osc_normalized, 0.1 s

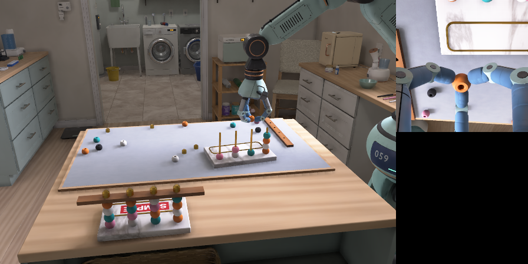R 515 -233 102, 1 -1 -100, 75 -66 1, 19, tips 0 -18 132, 15 8 132, -15 8 132. Base. Camera 1140 684 516, -39 -84 -38, -91 43 -1

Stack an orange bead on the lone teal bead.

[0.070, 0.110, 0.050, 0.000, 0.000, 0.000, 0.95, 0.000, 0.000, 0.000, 0.000, 0.000, 0.000, 0.000, 0.000, 0.000, 0.000, 0.000, 0.000]
